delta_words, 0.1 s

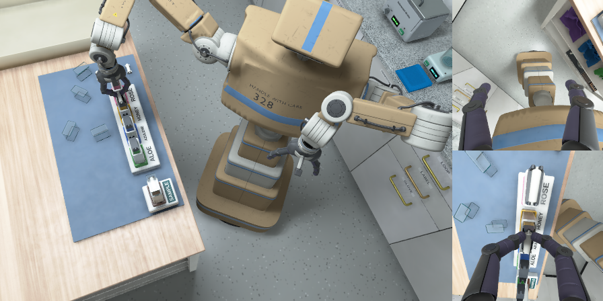R -283 1076 674, 0 100 0, 91 0 42, 6, tips 0 -10 146, 0 13 146. L 300 959 378, 0 100 0, -95 0 32, 126, tips 0 75 146, 0 -74 147. Base. Camera 1269, 9 91 40, 100 -10 0

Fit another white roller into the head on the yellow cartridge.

R down 5 away 1 close 6t500514494i500482492 L right 0 B500500500
